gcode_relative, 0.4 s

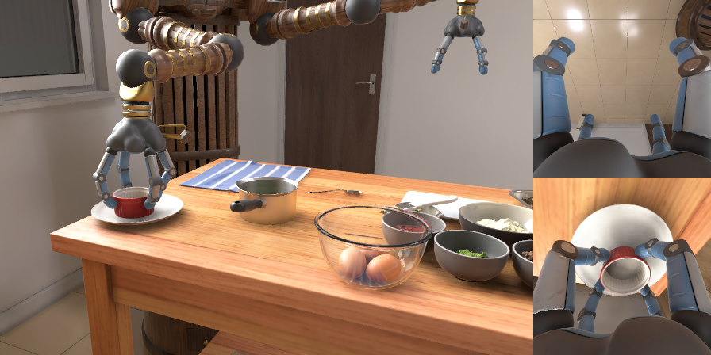R 794 -347 40, 6 -6 -100, 33 -94 8, 82, tips 0 -43 175, 48 -4 177, 1 59 178, -50 -5 177. L 524 812 303, 0 0 -100, 0 -100 0, 195, tips 0 110 179, 110 0 179, 0 -110 179, -110 0 179. Camera 1791 -438 365, -89 36 -28, 37 93 1

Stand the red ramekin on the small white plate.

T1 G91 G1 X0.3 Y0.6 Z3.0 A0.0 B0.0 C0.0 S84.9
T1 M100 (thumb) 0.0 -4.7 0.7
T1 M100 (index) 16.0 -5.8 5.0
T1 M100 (middle) 0.5 21.8 5.2
T1 M100 (ring) -18.2 -7.9 5.1
T2 G91 G1 X0.1 Y0.0 Z0.0
